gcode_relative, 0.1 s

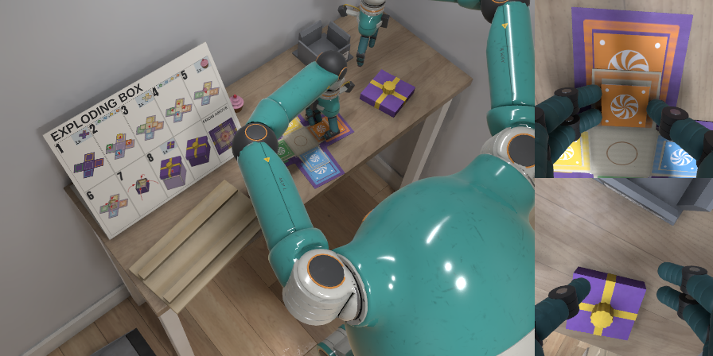R 600 -320 887, -1 -1 -100, 59 -80 0, 57, tips 0 -38 145, 12 37 146, -12 37 146. L 511 -120 801, 2 0 -100, -100 6 -2, 38, tips 0 29 145, 12 -27 147, -12 -27 146. Base. Camera -162 503 2021, 43 -29 -85, -56 -83 0

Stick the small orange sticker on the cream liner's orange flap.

T1 G91 G1 X0.0 Y0.0 Z0.0 A0.0 B0.0 C0.0 S57.8
T2 G91 G1 X0.0 Y0.0 Z0.0 A0.0 B0.0 C0.0 S44.2
T2 M100 (thumb) 0.0 1.5 0.0
T2 M100 (index) 0.0 -1.5 0.0
T2 M100 (middle) 0.0 -1.6 0.0
